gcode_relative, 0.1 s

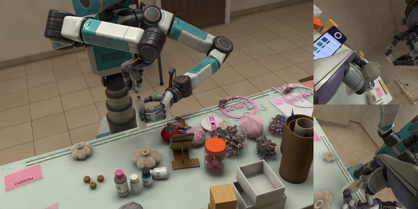R 497 -14 257, 0 0 -100, -92 -40 0, 17, tips 15 29 122, 24 59 122, 7 62 123, -8 29 65, -17 31 57. L 501 3 165, -8 -100 1, -100 8 0, 46, tips 14 -16 122, 20 -77 123, 4 -77 123, -13 -77 119, -27 -73 108. Camera 1445 -207 876, -78 22 -59, 33 94 -8

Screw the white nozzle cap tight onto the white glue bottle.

T1 G91 G1 X0.0 Y1.5 Z-2.0 A0.0 B0.0 C0.0 S2.4
T2 G91 G1 X0.0 Y0.0 Z0.0 A0.0 B0.0 C0.0 S31.4
T2 M100 (thumb) 1.1 0.0 0.0
T2 M100 (little) -1.1 0.7 -0.1
